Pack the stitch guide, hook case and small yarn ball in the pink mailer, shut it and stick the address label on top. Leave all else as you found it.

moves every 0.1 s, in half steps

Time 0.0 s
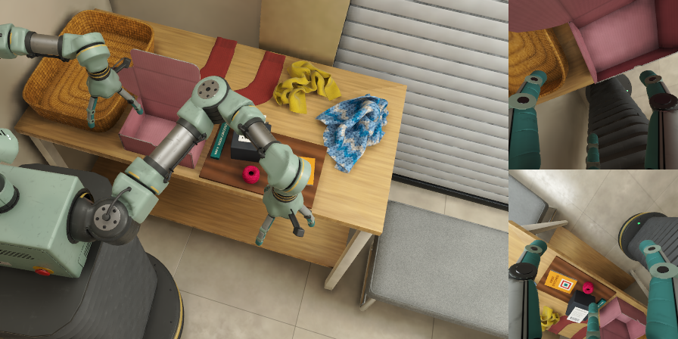C561 R526771362500600500401500516142t500418647i571541647m429541647e485722416 L406780454500600500599500484142t500582647i571459647m429459647e335719450

R497496499 L496498497
B500497500
B499490500
B498480500
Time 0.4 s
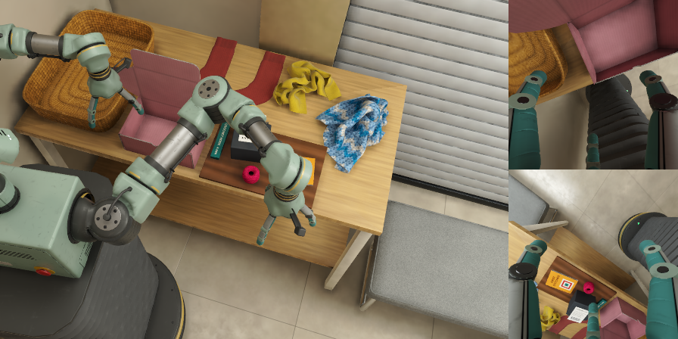C561 R528770362500600500401500516142t500418647i571541647m429541647e486722416 L407780453500600500599500484142t500582647i571459647m429459647e337719450

R504502495 B498469500
R508504494 B497460500
L510498497 B496453500
B496448499
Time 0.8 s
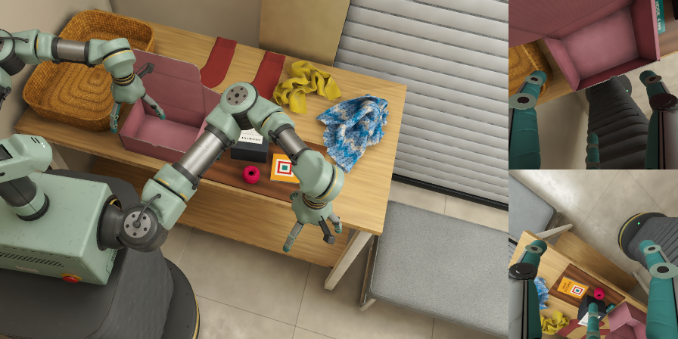C561 R546771357500600500401500516142t500418647i571541647m429541647e502722412 L426780449500600500599500484142t500582647i571459647m429459647e353719446

B496444499
B496442500
B496442500
B496444500
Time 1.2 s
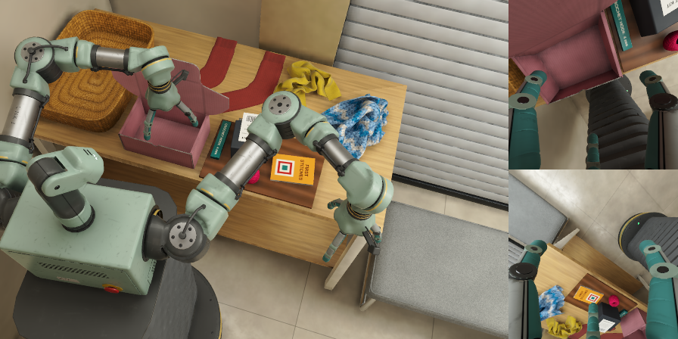C561 R571771351500600500401500516142t500418647i571541647m429541647e526722406 L450780443500600500599500484142t500582647i571459647m429459647e377719441

B496448500
B496453500
B497461499
B498469499
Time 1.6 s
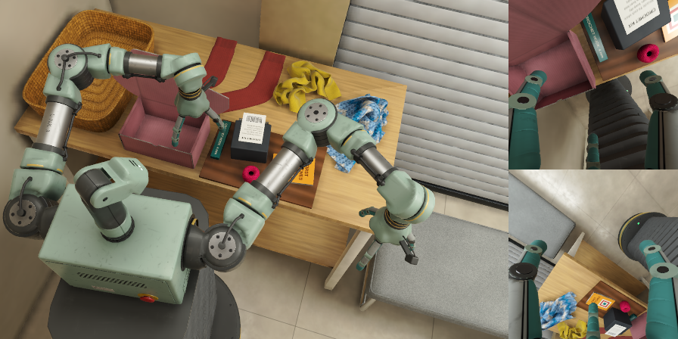C561 R590771346499600500401499516142t500418647i571541647m429541647e545722401 L469780438499600500599501484142t500582647i571459647m429459647e396719436

B498479500
B499489500
hold
hold
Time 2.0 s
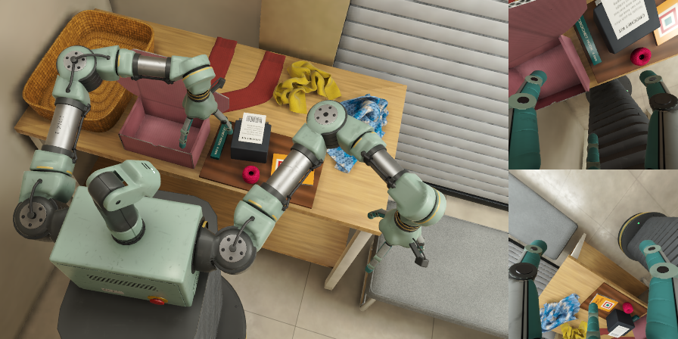C561 R593771345500600500401500516142t500418647i571541647m429541647e551722400 L473780437500600500599500484142t500582647i571459647m429459647e401719435

hold
hold
hold
hold
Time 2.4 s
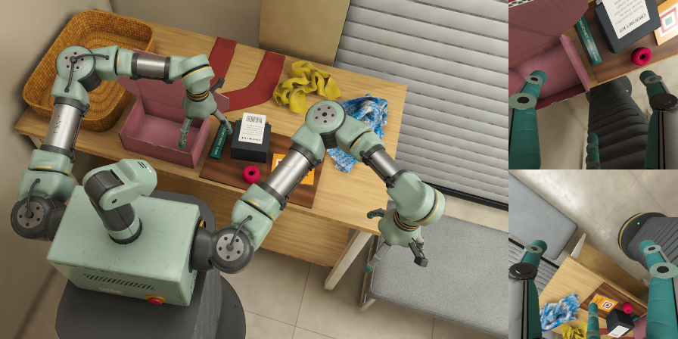C561 R593771345500600500401500516142t500418647i571541647m429541647e551722399 L473780437500600500599500484142t500582647i571459647m429459647e402719434

hold
hold
R494494497498500501500 L492496498t500499500i499501500m501501500
R491490478489498506500 L477494494496494493500t500497501i496502502m504502502
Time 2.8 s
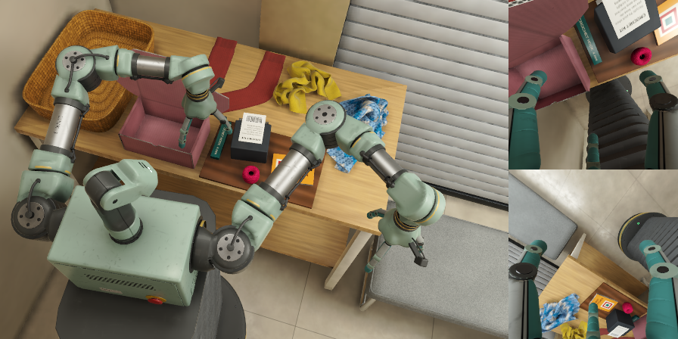C561 R593771345499600499401499516142t500418647i571541647m429541647e551722400 L472780437500600500599500484142t500581647i570459647m430459647e402719434

R486484456477498512500 L456490489491486487500t500490503i487508504m513508504
R474470425459496522500 L420486486485474476500t500496501i497502501m503502501
R460454403443496530500t500501500i499499500m501499500 L390482481479464468500t500490502i487507503m513507503
R448430394433500536500i499500500m501500500 L368478477476458463500t500502498i504498497m496498497
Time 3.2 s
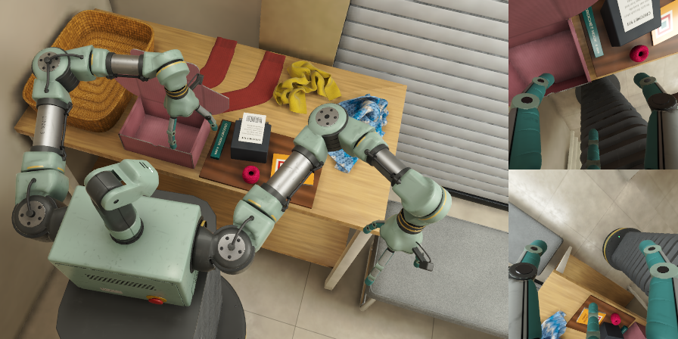C561 R589766333487597477402491515142t500419647i570540647m430540647e553724399 L461778435513599493599486499126t500573649i561465650m439465650e386723436

R443410397428502538500 L360478475474456459500t500500498i502499497m498499497
R439390410426508539500e510544502 L356476472473454458500t500501498i504498497m496498497
R436376430424514540500t500501500i499499500m501499500e506550506 L357478474471454459500t500496499i499500498m501500498
R432364457426520539500i500499500m500499500e500548509 L358478485470452457500t500495500i497502500m503502500
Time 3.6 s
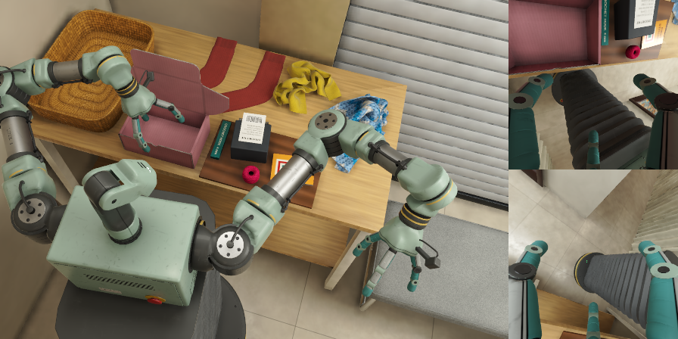C561 R578749318466575443406478527142t500420647i569540647m431540647e555730399 L439774431539591485590466526128t500572647i563464647m437464647e352735430

R427354482427526537500 L362478501469450455500t500494500i496502500m504502500
R422352514429532533500 L371478530469448455500i496502500m504502500
R418354541430536530500t500501500i499500500m501500500 L382478560469448455500t500498500i496502500m504502500
R418364571433540524500i499500500 L397480588469450455500t500499500i496502500m504502500
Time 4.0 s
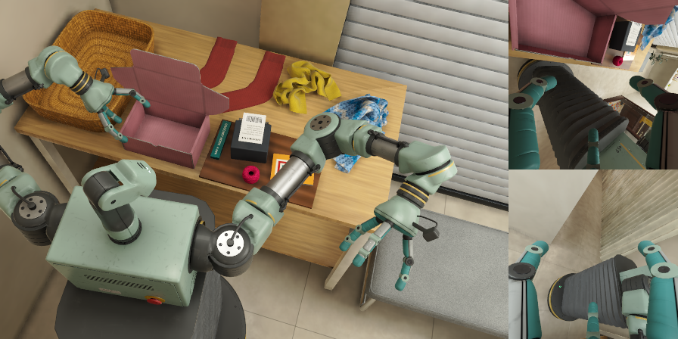C561 R567727319447545428415476548142t500420647i569540647m431540647e554735401 L422771435561578485571454553119t500567647i559466647m441466647e326745413

R418378593435544519500 L411482606472452456500t500495500i496502500m504502500
R419396616439546512500e476544519 L420484613473454458500t500498500i496502500m504502500
R419414629443546508500e478550518 L423484615473454458500t500494500i496503500m504502500
R421438641446548501500 L425484615473454458500i496503500m504503500
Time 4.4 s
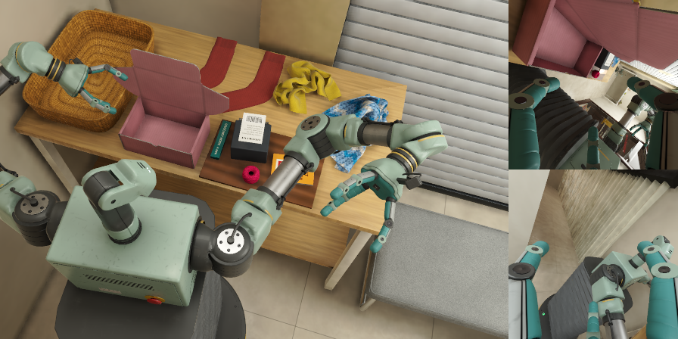C561 R552707339425513435434493574141t500421647i568539647m432539647e550742404 L408768455583556493539451578108t500563647i554469647m446469647e318751404

R420458649450548495500 L425482615473452458500t500494500i496503500m504503500
R423482654452548491500t500504501i495497502m505497502 L428484613474452459500t500493500i496502500m504503500
R426502655456546485500t500500499i501500500m499500500e526608468 L431484609477454460500t500495500i496502500m504502500
R429524656458544481500t500503501i495497501m504497501e564628428 L444486591480462467500t500494500i496502500m504502500
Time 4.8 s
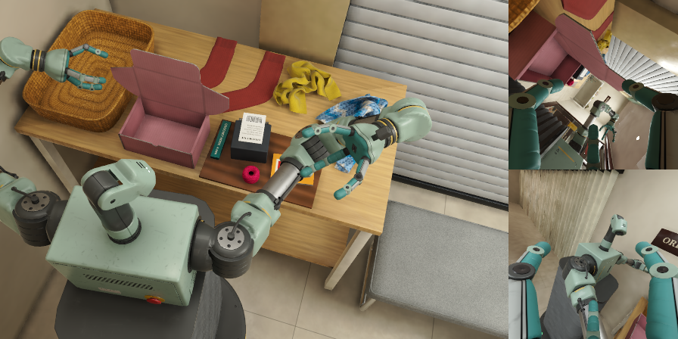C561 R539703365411502454455517587138t500423647i567538648m433538648e548753405 L396765474593536509507458591097t500555647i549472647m451472647e318755403

R434544653463544477500t500499500i501501499m499501499e592624392 L457488568484472474500i496502500m504502500
R439566650465542473500t500503501i497499501m503499501e597602376 L476490540490482485500t500494500i496502500m504502500
R443584644467540468500t500499500i502501499m498501499e586570384 Lt500496500i496502500m504502500
R446602637470538464500t500499499e565546404 Lt500495500i496503500m504502500
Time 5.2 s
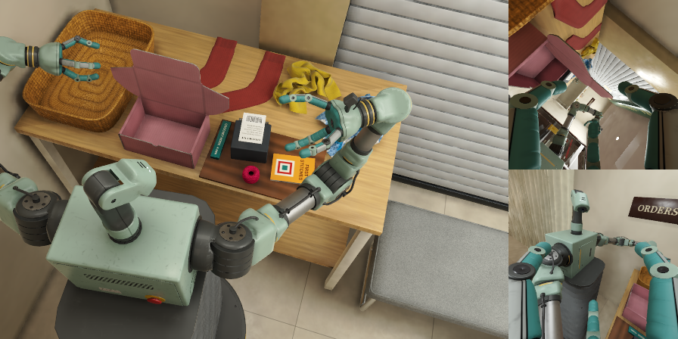C561 R530711387405507471476538589135t500424648i565538648m435538648e562770388 L392764481594529517495464593087t500550647i546474647m454474647e319757404

R450614628470536461500t500499499i502501499m497501499e552524423 Li496503500m504503500
R457626620473532458500i501500499m499500499 Li497502500m503502500
R463636610476530454500t500501500i501500500m499501500 Lt500491499i488507499m512507499
R472646596478528450500i499500500m501500500 Lt500499500i498501500m502501500
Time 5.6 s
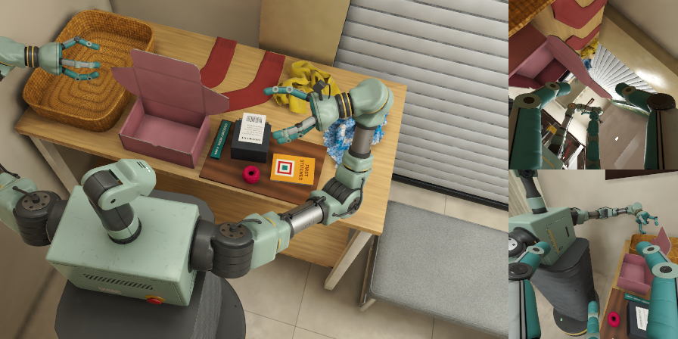C561 R523731408404525486502555584138t500423647i567538647m433538647e569774377 L392764482594529517494464593076t500546647i540477646m460477646e319757404

R480652585481526447500i500501500m500501500
R487658575484522445500t500504501i495497502m505497502 Lt500504500
R495662564487518441500t500501500i499499500m501499500
R508666553488514439500t500503501i496497501m504497501
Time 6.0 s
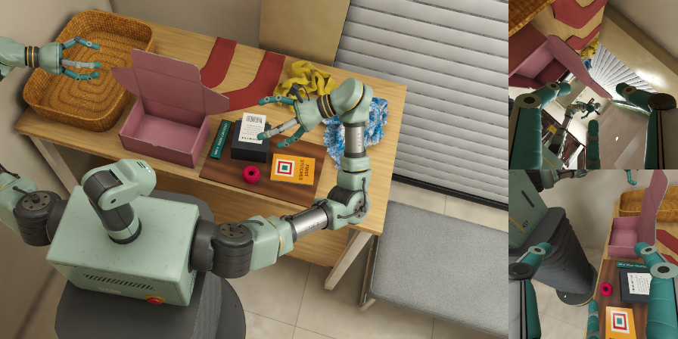C561 R520760423416554494532558575133t500426647i564537648m435537648e572773372 L392764482594529517494464593076t500546647i540477647m460477647e319757404

R518668543490512435500t500499500i501500499m500500499
R531668533495508430500t500503501i497498501m503498501
R541666526497504427500t500499499i501501499m499501499
R557660517502500422500t500503500i496498501m503498501
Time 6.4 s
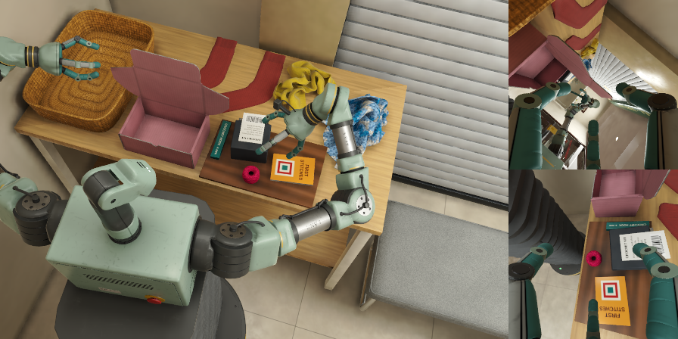C561 R526788429442581494555544571130t500427647i563536648m437536648e574771370 L392764482594529517494464593076t500547646i540477647m460477647e319757404

R570652513505494420500t500499499i501501499m499501499
R584634510510488420500e512470496
R590614507513484423500e513464495
R584582505514484433500e513460495
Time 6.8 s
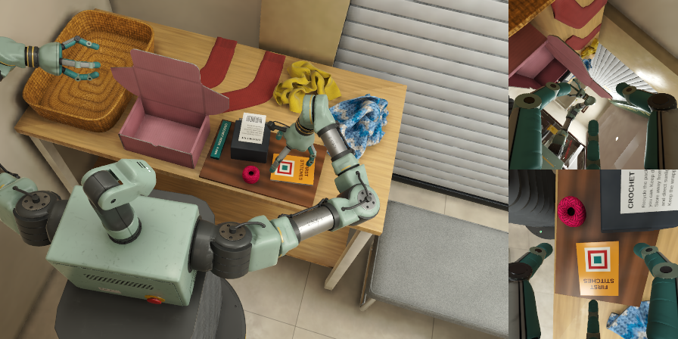C561 R538809430477597496563519575131t500426647i564537647m436537647e576767368 L392764482594529517494464593076t500547646i540477647m460477647e319757404

R566554501511486449500e510468497
R543528500508490468500e506478499
hold
hold
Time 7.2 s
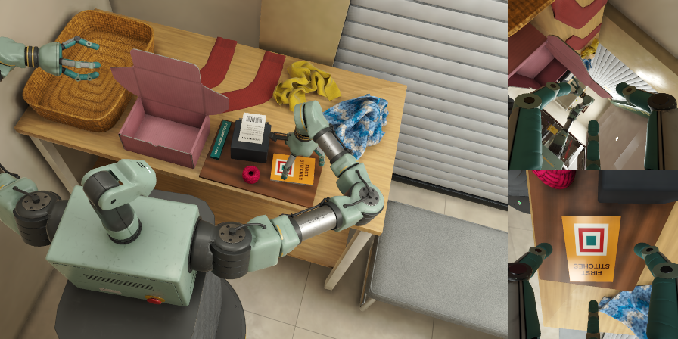C561 R547816431500600500560500580132t500426647i564537647m436537647e578762367 L392764482594529517494464593076t500547646i540477647m460477647e319757404

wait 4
R500498496 L502496495
L502494495
hold
hold
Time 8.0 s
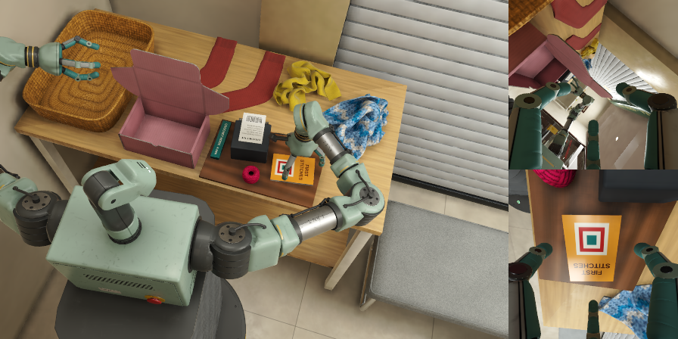C561 R548816431500600500560500580132t500426647i564537647m436537647e578762367 L392763481594529517494464593076t500547646i540477647m460477647e318757404

hold
hold
R500514496
R499532494
R498552492
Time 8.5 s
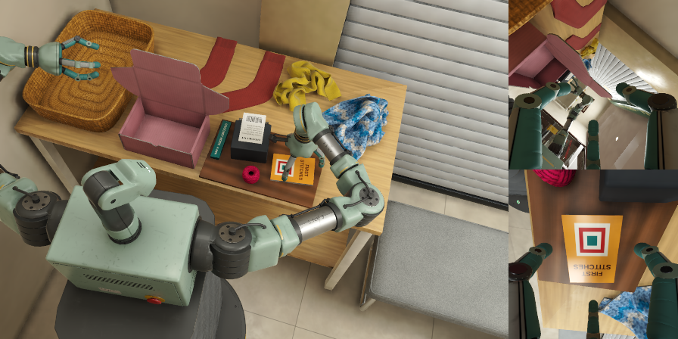C561 R547818430500600500560500580132t500426647i564537647m436537647e578763367 L392763481594529517494464593076t500547646i540477647m460477647e318757404

R497560495
R497554495
R498540496
R501522497
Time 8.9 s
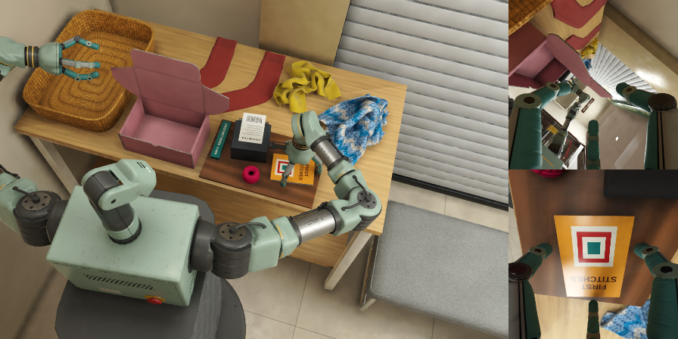C561 R547826430500600500560500580132t500426647i564537647m436537647e577767366 L392763481594529517494464593076t500547646i540477647m460477647e318757404

hold
hold
hold
hold
Rt500509500i493496500m507496500
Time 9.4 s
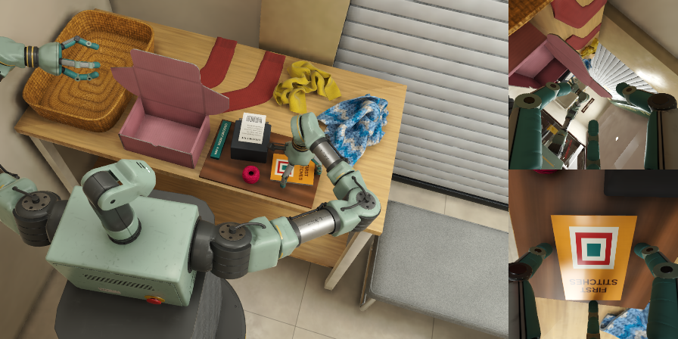C561 R547828430500600500560500580132t500426647i564537647m436537647e577768366 L392763481594529517494464593076t500547646i540477647m460477647e318757404

Rt500513500i490494500m510494500
Ri490494500m510494500
Rt500508500i490494500m510494500
Rt500496501i497498501m503498501
Rt500501502i490494502m510494502
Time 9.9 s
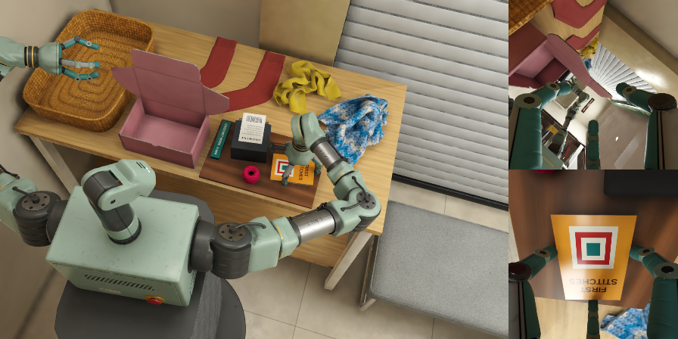C561 R547828430500600500560500580116t500434647i557533646m442533646e577768366 L392763481594529517494464593076t500547646i540477647m460477647e318757404

Rt500508502i483491502m517490502
Rt500513501i482490501m519490501
R500488496t500515500i481489500m520489500
R500466496500502500500t500515500
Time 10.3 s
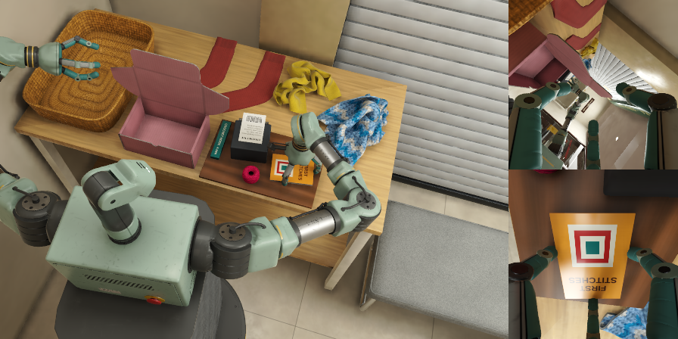C561 R547827430501600500560500580111t500435648i554532647m445531647e577768366 L392763481594529517494464593076t500547646i540477647m460477647e318757404

R499432498i482488499
R499396498500504500500m518489500
R490372498500504500500
R472366499498506501500
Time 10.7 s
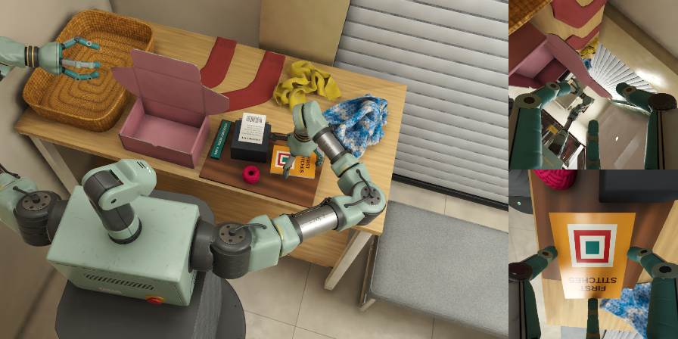C561 R547812430501600500562499579111t500435647i554531647m445531647e578761367 L392763481594529517494464593076t500547646i540477647m460477647e318757404

R442384501500506500500
R408416506500506500500i483487500
R381452506500506500500
R366476508
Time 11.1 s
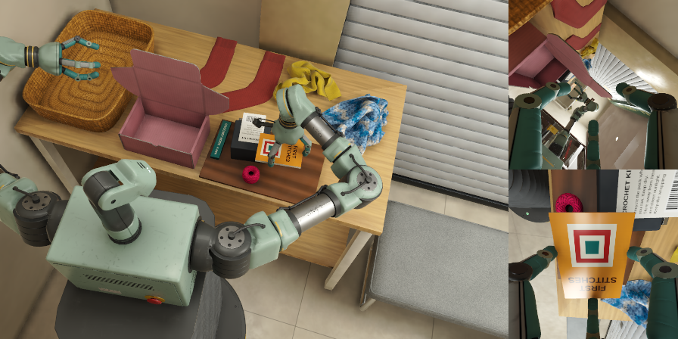C561 R532799431501600500564499576111t500435647i555531647m446531647e575754375 L392763481594529517494464593076t500547646i540477647m460477647e318757404

R359490507500504500500
R357494508500504500500m517489500
R355496509500506500500
R355498509e415504591
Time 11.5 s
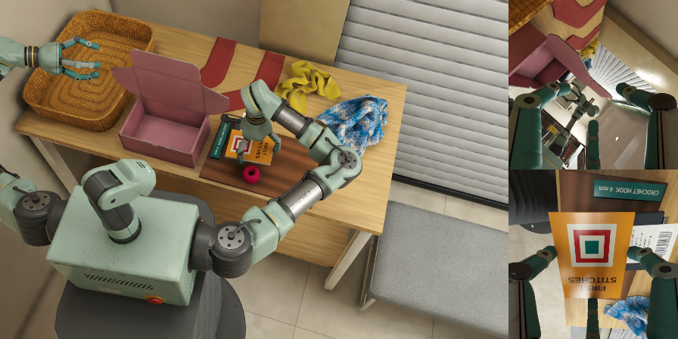C561 R512799433501600500566499575111t500434647i555530647m445530647e565755389 L392763481594529517494464593076t500547646i540477647m460477647e318757404

R357500512501506502500i483487500
R359500520
R362500530501504502500e392490582
R363500541500504500500e381492579
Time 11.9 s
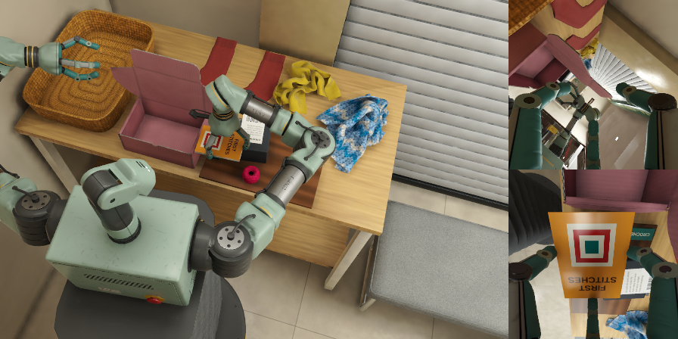C561 R489799436501600500568500573111t500434647i555530647m446530647e549755404 L392763481594529517494464593076t500547646i540477647m460477647e318757403

R367500548500506500500i484486500m516489500e379488571
R367502552e374496562
R371504555501506502500e368500554
R370504558
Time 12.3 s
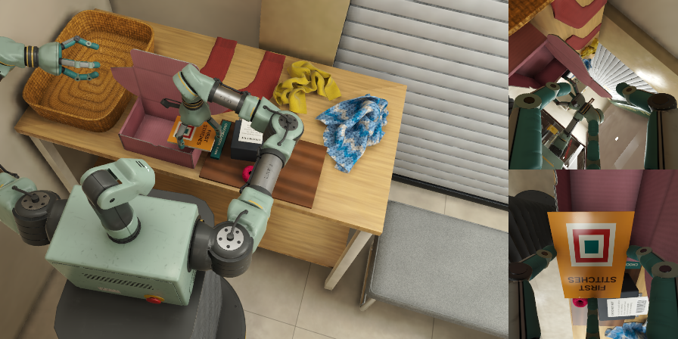C561 R465800446501600499571500571111t500434647i555529647m446530647e529754415 L392763482594529517494464593076t500547646i540477647m460477647e318757403

R372504557501504502500
R372504554501504502500m515488500
R386502549
R408500540503504501500
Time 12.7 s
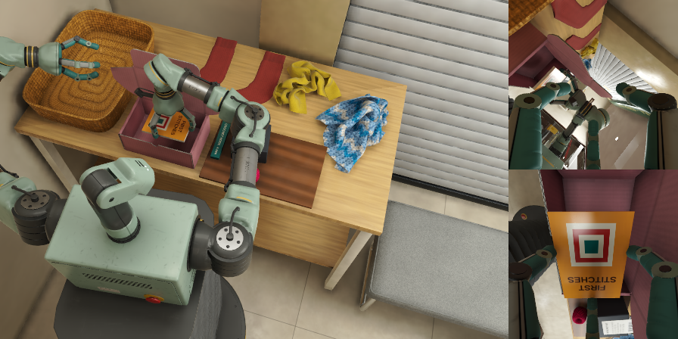C561 R445801456501600499572500569111t500434647i555529647m446529647e508752420 L392763481594528517494464593076t500547646i540477647m460477647e318757403

R437498527
hold
hold
hold
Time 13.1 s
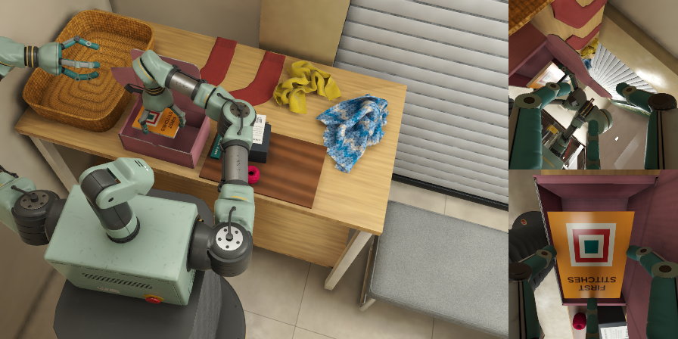C561 R439801458501600500573500569111t500434647i555529647m446529647e499751421 L392763481594529517494464593076t500547646i540477647m460477647e318757403

hold
hold
R499520498
R501544497i484486500m514488500
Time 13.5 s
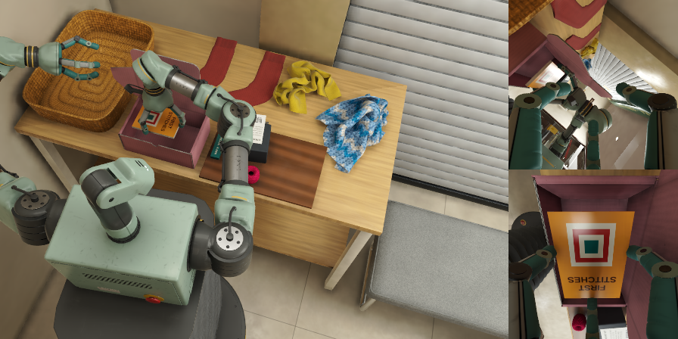C561 R439802458500600500573500569111t500434647i555529647m446529647e499751421 L392763481594528517494464593076t500547646i540477647m460477647e318757403

R501576497
R503596496
R503610496e489562492
R503610496e491554491
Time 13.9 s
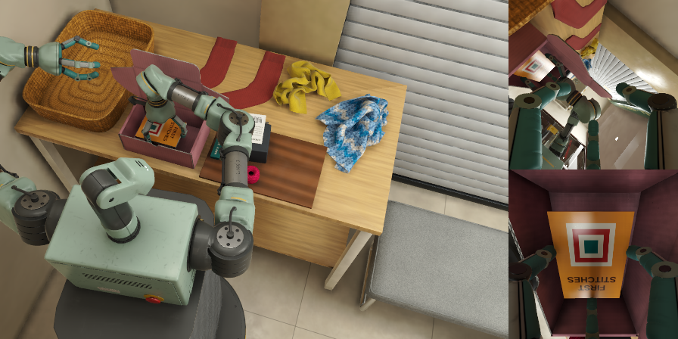C561 R439818459501600500573500569111t500433647i555529647m445529647e498760420 L392763481594529517494464593076t500547646i540477647m460477647e318757403

R503592496e489546492
R501566497t500512501i488489500m510492500e489538492
R503538496t500504500i496496500m503497500
Rt500499500i501500500m499500500
